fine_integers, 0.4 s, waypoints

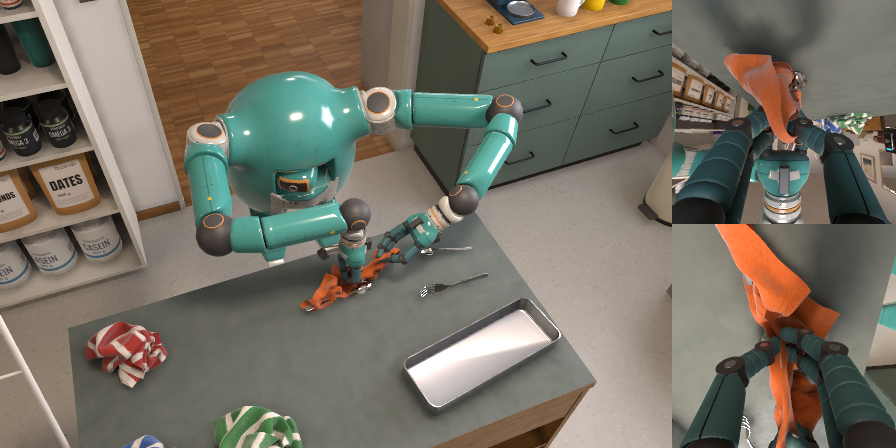R 457 20 899, -2 -2 -100, -100 0 2, 0, tips 0 -9 147, 12 4 147, -12 3 146. L 454 109 942, 0 -82 -57, 100 1 -1, 0, tips 0 7 145, 12 -1 147, -12 -1 147. Base. Camera 1274 -280 2101, -62 20 -76, 32 95 -1
45735,2016,89921,22059,-21956,17,0,0,-853,14705,1152,410,14681,-1151,291,14609,45385,10914,94191,16354,16525,-8615,0,0,684,14492,1152,-69,14681,-1151,-113,14690,0,0,0

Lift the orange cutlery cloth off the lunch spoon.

45621,3733,91167,22315,-22048,-156,0,0,2792,12108,1152,-2318,12966,-1152,-2035,13152,45450,12718,94921,16316,16561,-8540,0,0,-2349,12391,1152,2414,13016,-1151,2538,13015,-2,9,1
